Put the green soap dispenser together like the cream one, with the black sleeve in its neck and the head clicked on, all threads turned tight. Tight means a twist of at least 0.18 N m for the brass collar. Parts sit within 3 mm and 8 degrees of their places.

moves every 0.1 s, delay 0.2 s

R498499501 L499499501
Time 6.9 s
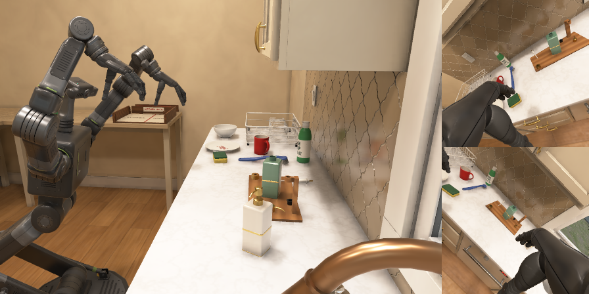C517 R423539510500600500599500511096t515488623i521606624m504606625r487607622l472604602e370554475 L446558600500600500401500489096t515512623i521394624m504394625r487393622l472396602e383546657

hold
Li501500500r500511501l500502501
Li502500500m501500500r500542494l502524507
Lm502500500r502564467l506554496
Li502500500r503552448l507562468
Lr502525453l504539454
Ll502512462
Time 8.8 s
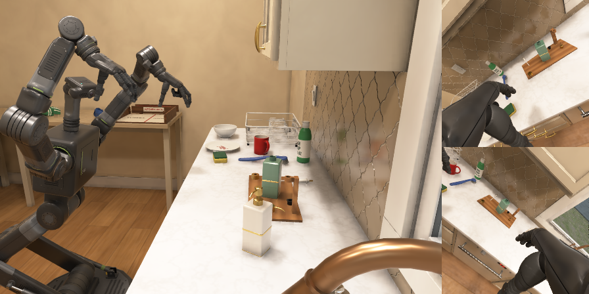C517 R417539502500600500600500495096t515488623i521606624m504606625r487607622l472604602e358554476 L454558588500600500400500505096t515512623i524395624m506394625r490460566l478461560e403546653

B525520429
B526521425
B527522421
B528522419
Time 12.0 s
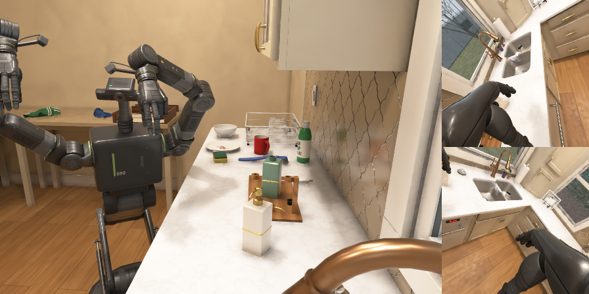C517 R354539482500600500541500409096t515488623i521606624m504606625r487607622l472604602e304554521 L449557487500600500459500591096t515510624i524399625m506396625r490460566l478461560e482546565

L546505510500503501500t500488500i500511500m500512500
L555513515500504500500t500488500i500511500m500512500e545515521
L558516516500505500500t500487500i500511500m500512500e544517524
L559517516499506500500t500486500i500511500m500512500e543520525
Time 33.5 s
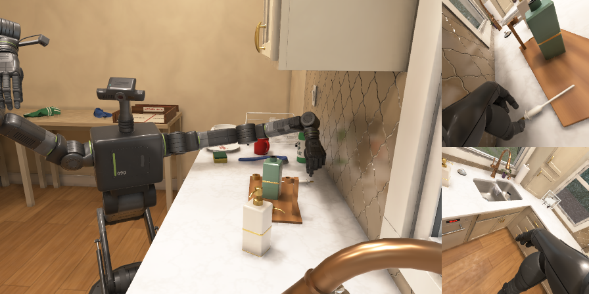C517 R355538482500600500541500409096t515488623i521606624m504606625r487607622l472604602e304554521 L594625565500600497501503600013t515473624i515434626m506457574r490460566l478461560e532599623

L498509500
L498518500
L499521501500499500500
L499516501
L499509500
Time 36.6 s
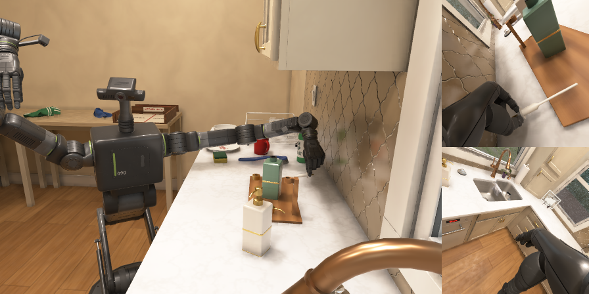C517 R355538482500600500541500409096t515488623i521606624m504606625r487607622l472604602e304554521 L594620565508600497499504600000t515465624i516444625m507455563r490459557l479459552e531599626

L479440488501498479500e497490506
L471446482501498477500e497493508
L463451476501498474500
L458454472502497472500
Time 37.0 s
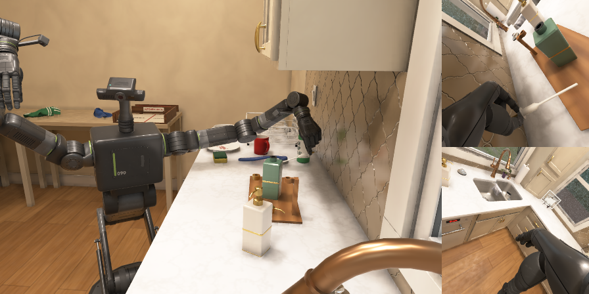C517 R355539482500600500541500409096t515488623i521606624m504606625r487607622l472604602e304554521 L589596561533594498498503600000t515465624i516444625m507455563r490458556l478458551e530595628

L455456470502497470500
L455457470502498470500
L456458470502498471500
L456458470503498471500e499478478
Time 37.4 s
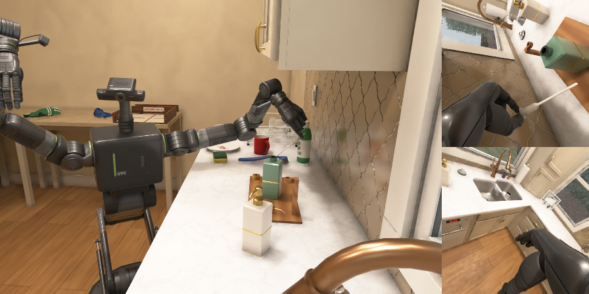C517 R355538482500600500541500409096t515488623i521606624m504606625r487607622l472604602e304554521 L574577550567574502494502600000t515465624i516444625m507455563r490458556l478458551e530592626

L457459470503498470500e497474475
L458460471503498470500
L463472475503498472500
L471492480503498473500
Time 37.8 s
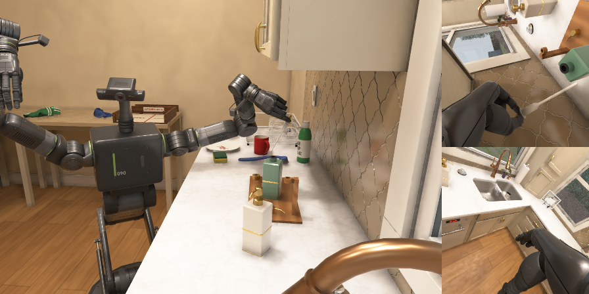C517 R355538482500600500541500409096t515488623i521606624m504606625r487607622l472604602e304554521 L558559538591540507492501600000t515465624i516444625m507455563r490458556l478458551e529582616

L482511487503498477500
L492522494502499482500
L498520499501499489500
L500511501501500495500
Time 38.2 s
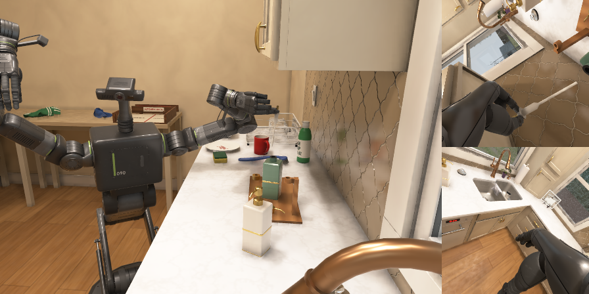C517 R354539481500600500541500409096t515488623i521606624m504606625r487607622l472604602e304554521 L547557531599503511489500599000t515465624i516444625m507455563r490458556l478458551e530583612

L499502501
hold
hold
L499500499497500503500
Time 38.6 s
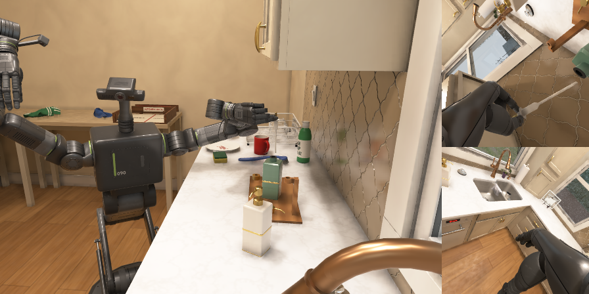C517 R355539482500600500541500409096t515488623i521606624m504606625r487607622l472604602e304554521 L547560531599499511489500599000t515465624i516444625m507455563r490458556l478458551e530584613

L499501498495500505500
L499501499496500505500
L500500500498500502500
L500499501
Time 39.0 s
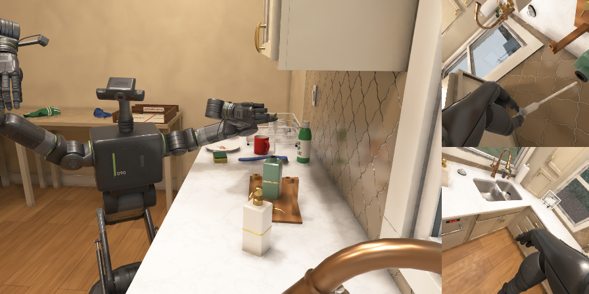C517 R355539482500600500541500409096t515488623i521606624m504606625r487607622l472604602e304554521 L547560530599503510489503599000t515465624i516444625m507455563r490458556l478458551e530584612

Lt503487496r500499500
hold
hold
L499507501501500501500
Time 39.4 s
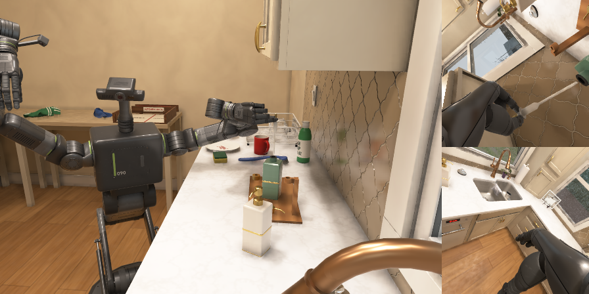C517 R355539482500600500541500409096t515488623i521606624m504606625r487607622l472604602e304554521 L547561530599504510489504599000t516465624i516444625m507455563r490458556l478458551e530584612

L500516502e500503504
L500528501e502508508
L500538501
L503554499t502490497i502513496
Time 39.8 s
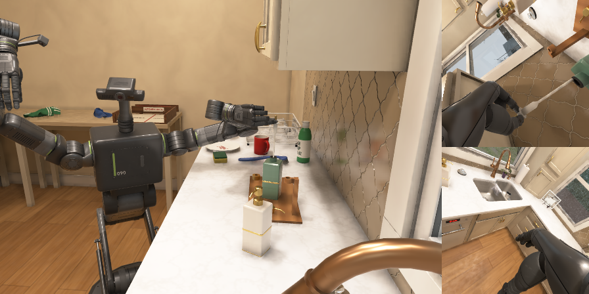C517 R354538482500600500541500409096t515488623i521606624m504606625r487607622l472604602e304554521 L546563531599503510490505599000t514462624i516443626m507455563r490457556l478458551e530585614

L509567497
L511504496501500502500
Lt504497499
L507505500
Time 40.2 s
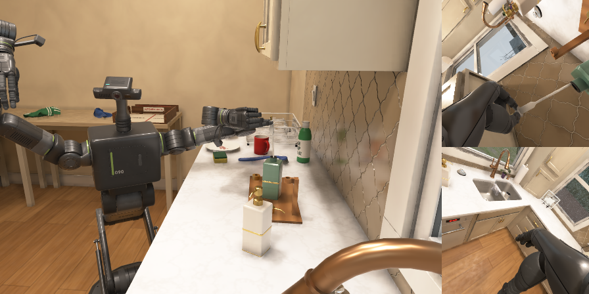C517 R353539482501600500541500409096t515488623i521606624m504606625r487607622l472604602e304554521 L544564531600500509491511599000t512456622i515439627m507455562r490457556l478458551e531587615

Lt504500500i502511496m500500501l500500501
Lm500500503r500500502l500501502
L500506499
L503505498
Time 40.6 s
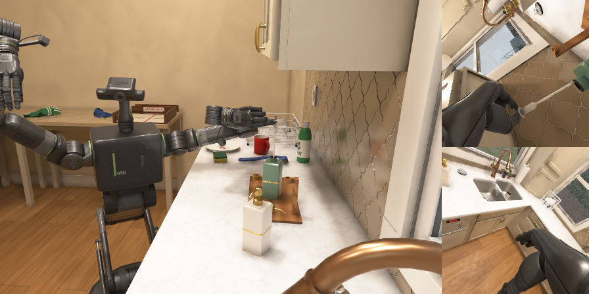C517 R354539482500600500541500409096t515488623i521606624m504606625r487607622l472604602e304554521 L545564531600501509491511599000t513459623i516442626m507455563r490457556l478458551e531587615

L503504499t502498499i501509497m500500502r500501502l501500501
hold
L502502500
hold
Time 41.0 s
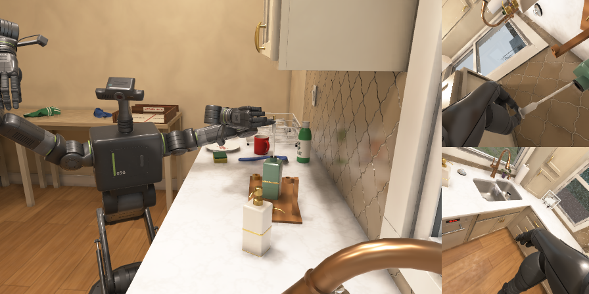C517 R354539482500600500541500409096t515488623i521606624m504606625r487607622l472604602e304554521 L545563531600501509491510599000t513459623i516442626m507456566r490458559l478459553e531587615

L501501499
L501500500
L501500500
L501499500t501496499i501506498l500501501
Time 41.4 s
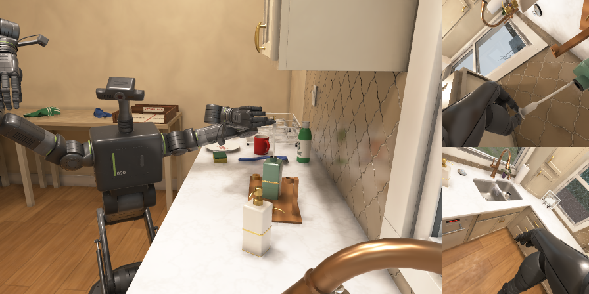C517 R354539482500600500541500409096t515488623i521606624m504606625r487607622l472604602e304554521 L545563531600501509491510599000t514460622i516443626m507456567r490458559l479459553e531587614

L500498500
L500497501
L500497503t501499500i501505499
L500497505t501500500r500500499l500499499
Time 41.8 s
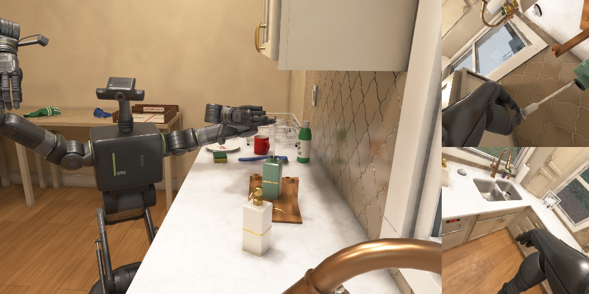C517 R355538482500600500541500409096t515488623i521606624m504606625r487607622l472604602e304554521 L545563531600502509491509599000t514458622i516446625m507455567r490458560l479460554e531586614

L500497507t501503502i500499501m500501508r500501506l500501505
L500498506t500500502i500502501
Lr500501506
Lt500496500
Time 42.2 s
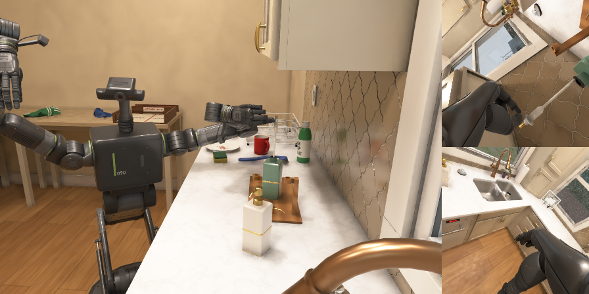C517 R355538482500600500541500409096t515488623i521606624m504606625r487607622l472604602e304554521 L546562533600502509491509599000t515461624i517447626m507457573r490460564l478461558e531587616

Lt501496499i501505499
Lt501491497i501509497m500500498r500500498l501500499
Lt501492497m500500497r500500497l501499497
Lt500495499i500504499m500500497
